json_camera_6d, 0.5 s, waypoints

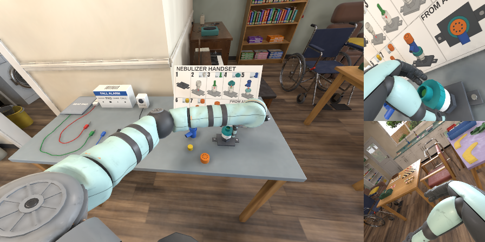R 504 65 65, 24 -49 84, 93 35 -7, 81, tips 13 -10 103, 18 89 104, 3 90 105. L 205 39 619, 6 73 68, 35 62 -70, 63, tips 13 -2 105, 18 -77 106, 3 -77 106. Base. Head 30 36. Camera 534, -7 -73 -68
{"right": {"position": [0.504, 0.065, 0.065], "rotation": [0.266, -0.799, -0.539, 0.933, 0.354, -0.066], "gripper": 0.081, "thumb": [0.013, -0.010, 0.103], "index": [0.018, 0.089, 0.104], "middle": [0.003, 0.090, 0.105]}, "left": {"position": [0.205, 0.039, 0.619], "rotation": [0.934, -0.283, 0.216, 0.350, 0.623, -0.700], "gripper": 0.063, "thumb": [0.013, -0.002, 0.105], "index": [0.018, -0.077, 0.106], "middle": [0.003, -0.077, 0.106]}, "base": [0.000, 0.000, 0.000], "head": [0.526, 0.636]}

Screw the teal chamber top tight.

{"right": {"position": [0.504, 0.065, 0.065], "rotation": [0.264, -0.799, -0.539, 0.933, 0.353, -0.066], "gripper": 0.081, "thumb": [0.013, -0.010, 0.103], "index": [0.018, 0.089, 0.104], "middle": [0.003, 0.090, 0.105]}, "left": {"position": [0.205, 0.040, 0.620], "rotation": [0.935, -0.280, 0.216, 0.348, 0.623, -0.701], "gripper": 0.038, "thumb": [0.013, -0.015, 0.105], "index": [0.018, -0.065, 0.106], "middle": [0.003, -0.063, 0.106]}, "base": [0.000, 0.000, 0.000], "head": [0.525, 0.636]}
